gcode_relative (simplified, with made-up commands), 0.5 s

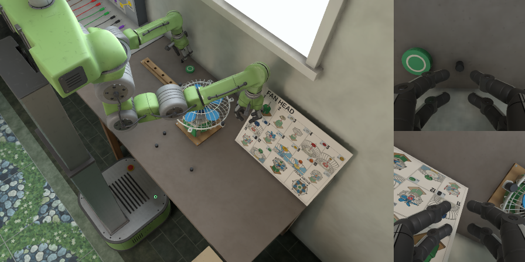R 508 -395 219, 0 1 -100, -52 85 0, 20, tips 19 -18 146, 18 18 147, -18 19 147, -18 -18 147. L 638 173 53, 19 0 -98, 0 100 0, 26, tips 18 21 146, 18 -21 147, -18 -21 147, -18 21 147. Base. Camera -165 -854 1350, 35 40 -84, 75 -66 0

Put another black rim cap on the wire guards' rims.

T1 G91 G1 X0.3 Y0.1 Z-0.1 A0.0 B0.0 C0.0 S20.5
T2 G91 G1 X5.1 Y0.0 Z-29.8 A0.0 B0.0 C0.0 S26.7
